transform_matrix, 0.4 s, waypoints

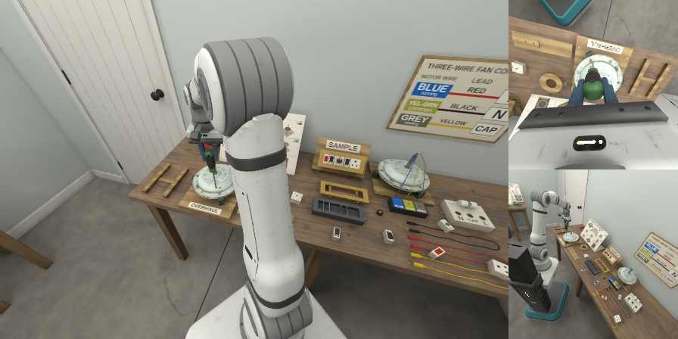R 538 -85 255, 1 1 -100, 56 83 1, 31. Base. Head -35 43. Camera -8 102 706, 60 -42 -68, -57 -82 0
matrix: -0.830 0.558 0.006 0.538 0.558 0.830 0.007 -0.085 -0.001 0.009 -1.000 0.255; gripper: 0.031
base: 0.000 0.000 0.000
head: -0.607 0.744

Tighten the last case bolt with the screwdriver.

matrix: -0.920 0.392 0.004 0.531 0.392 0.920 0.004 -0.091 -0.002 0.005 -1.000 0.254; gripper: 0.022
base: 0.001 0.000 0.000
